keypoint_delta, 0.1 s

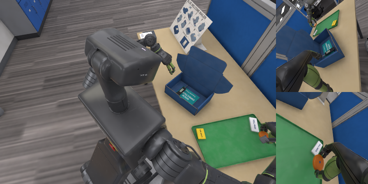R 613 810 272, 19 98 -2, 16 -2 99, 48, tips 15 13 124, 24 77 125, 6 74 125, -10 42 56, -22 41 51. L 128 737 717, 12 99 11, -78 2 63, 96, tips 15 12 123, 23 -106 124, 6 -106 125, -10 -40 66, -22 -39 60. Base. Camera 1664, -6 81 58, 100 7 0

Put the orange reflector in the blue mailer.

R458488526509500519492501491t501515498i499492499m500494499r500500500l500500500 L499500500t500500500i500500500m500500500r500500500l501500500 B500500500
